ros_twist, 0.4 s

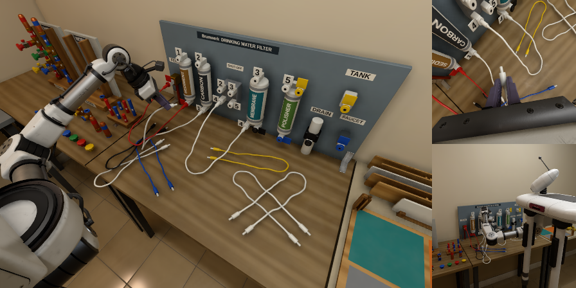R 726 216 227, 37 -31 -88, -61 -79 2, 12. Base. Camera 294 -296 684, 57 39 -72, 54 -84 -4

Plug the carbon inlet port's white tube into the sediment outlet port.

twist: {linear: {x: 0.170, y: 0.148, z: 0.112}, angular: {x: 0.01, y: 0.02, z: 0.95}}
gripper: {position: 0.000}
cmd_vel: {linear: {x: 0.000, y: 0.000}, angular: {z: 0.000}}
